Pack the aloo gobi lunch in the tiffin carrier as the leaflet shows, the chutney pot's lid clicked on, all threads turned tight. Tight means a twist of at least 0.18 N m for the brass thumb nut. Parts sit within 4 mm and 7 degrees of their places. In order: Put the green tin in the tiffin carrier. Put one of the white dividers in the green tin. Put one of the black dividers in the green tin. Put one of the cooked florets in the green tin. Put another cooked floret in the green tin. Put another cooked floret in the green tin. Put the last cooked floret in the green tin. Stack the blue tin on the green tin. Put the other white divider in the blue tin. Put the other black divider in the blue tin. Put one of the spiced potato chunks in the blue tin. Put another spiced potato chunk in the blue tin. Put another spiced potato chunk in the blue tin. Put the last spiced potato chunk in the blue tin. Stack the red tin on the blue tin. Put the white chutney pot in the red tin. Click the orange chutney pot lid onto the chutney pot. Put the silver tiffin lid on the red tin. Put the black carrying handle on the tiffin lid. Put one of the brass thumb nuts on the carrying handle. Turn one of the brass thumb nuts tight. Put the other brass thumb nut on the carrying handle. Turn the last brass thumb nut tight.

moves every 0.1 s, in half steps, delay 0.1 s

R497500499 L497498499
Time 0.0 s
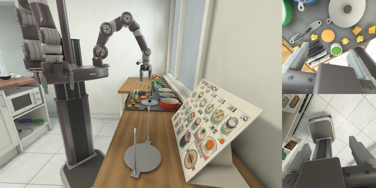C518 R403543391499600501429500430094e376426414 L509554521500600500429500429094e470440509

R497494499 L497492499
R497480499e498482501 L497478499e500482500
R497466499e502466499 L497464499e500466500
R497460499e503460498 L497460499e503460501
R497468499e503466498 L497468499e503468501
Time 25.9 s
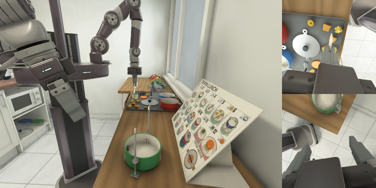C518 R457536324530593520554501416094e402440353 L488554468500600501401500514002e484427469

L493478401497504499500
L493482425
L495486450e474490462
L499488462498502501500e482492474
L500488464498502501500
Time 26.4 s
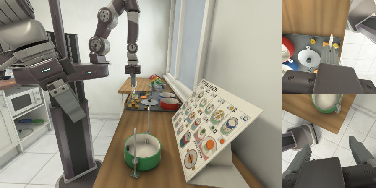C518 R457536324530593520554501416094e402440353 L487550447501600500401501516002e479423449

L501488463
L500484450500502500500
L498478422
L496472401501504502500
L496472394500504500500
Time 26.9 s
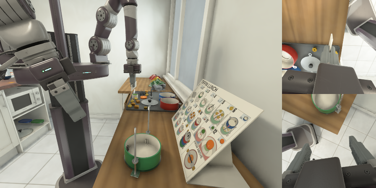C518 R457536324530593520554501416094e402440353 L487546432500600501402500518002e474421439

L494476391498504501500
L493476394498504501500
L494476395496504501500
L497478396496504501500
L499478395498504501500
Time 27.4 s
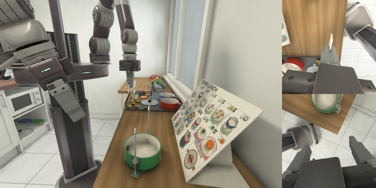C518 R457536324530593520554501416094e402440353 L486540403501600501402501521002e464419426

L503480394498504501500
L510484394498504501500
L517488394498504501500
L524492397497504499500
L531494399497504499500
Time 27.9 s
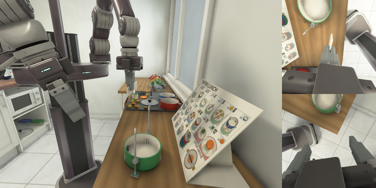C518 R457536324530593520554501416094e402440353 L490536374500600502403500525002e463425413

L534502400
L536516403497504499500
L532536415
L524564433
L516586455496502498500
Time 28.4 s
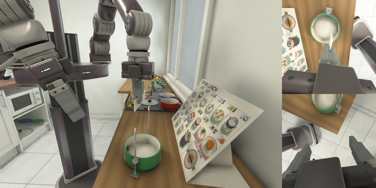C518 R457536324530593520554501416094e402440353 L499541348500600502404499528002e468442398

L508600480
L503602493
L500602500
L499588503
L498564504
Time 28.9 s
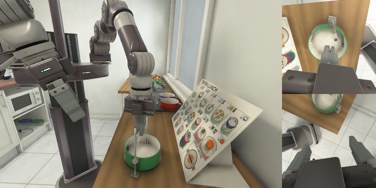C518 R457536324530593520554501416094e402440353 L500568344500600501404500528002e473462389

L498538504
L498516501
L499502503500500500500
hold
hold
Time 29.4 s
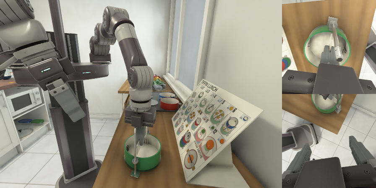C518 R457536324530593520554501416094e402440353 L500576344500600500404500528002e474469387

hold
hold
L498498504
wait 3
L499516503
L499532503
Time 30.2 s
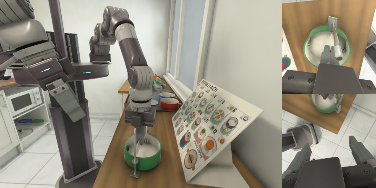C518 R457536324530593520554501416094e402440353 L500576344500600500404500528002e474469387

L499534503
L499528503
L498522501
L498514501
L498506501
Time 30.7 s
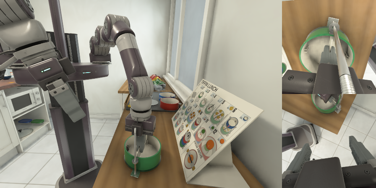C518 R457536324530593520554501416094e402440353 L500584344500600500404500528002e475476386

hold
hold
L499512503
L499524503
L499522503
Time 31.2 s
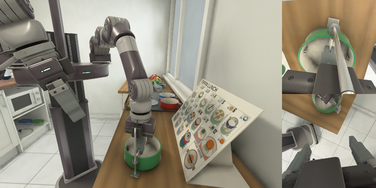C518 R457536324530593520554501416094e402440353 L500586344500600500404500528002e475478386

L498514501
L498508501
hold
hold
hold
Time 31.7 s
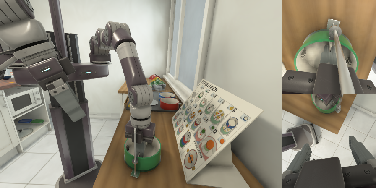C518 R457536324530593520554501416094e402440353 L501590344500600500404500528002e475482385

L498500504500500500511
hold
hold
hold
L498492501
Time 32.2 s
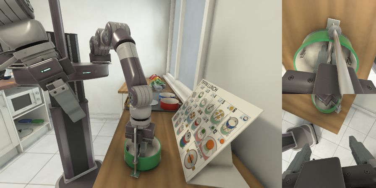C518 R457536324530593520554501416094e402440353 L500591345500600500404500528013e475482385

L498470501
L499444503
L497422509
L494412523
L489424551
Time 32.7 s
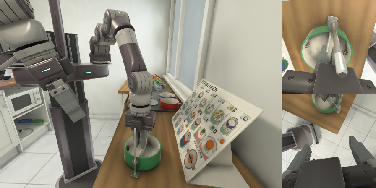C518 R457536324530593520554501416094e402440353 L500578346501600500404501528013e474472387

L486444572501498502500
L492468552
L495488521
hold
hold
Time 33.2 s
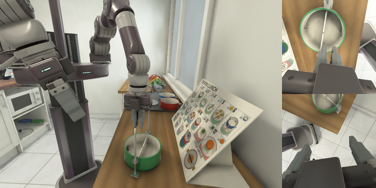C518 R457536324530593520554501416094e402440353 L498567357500600500404500528013e474455393

hold
hold
hold
L497498514500500500503
L490500550500498500500
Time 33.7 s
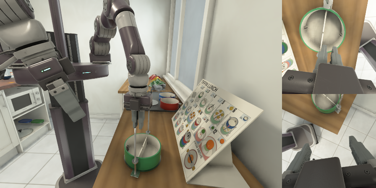C518 R457536324530593520554501416094e402440353 L498568357500600500404500528014e474455393

L485504588500496500500
L485504607
L488502610500496500500
L492504609
L495506607502496499500
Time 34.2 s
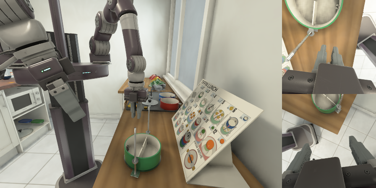C518 R457536324530593520554501416094e402440353 L495569381500600499403500524016e476447401

L498506608
L499504609503496501500
L502504610
L502506610501496502500
L501504608
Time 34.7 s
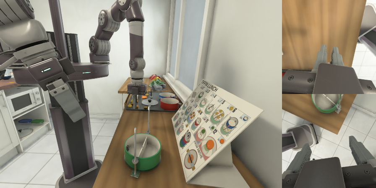C518 R457536324530593520554501416094e402440353 L495570411500600500402500522016e485443414

L503502604502496499500
L504502606
L504502606502496499500
L503504607
L501506608503496501500
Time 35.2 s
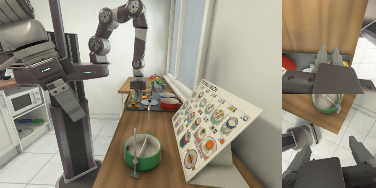C518 R457536324530593520554501416094e402440353 L495572440500600499402500518016e491444438

L503506607
L501506605502496499500
L500506607
L501504608503496498500
L501504605504496499500
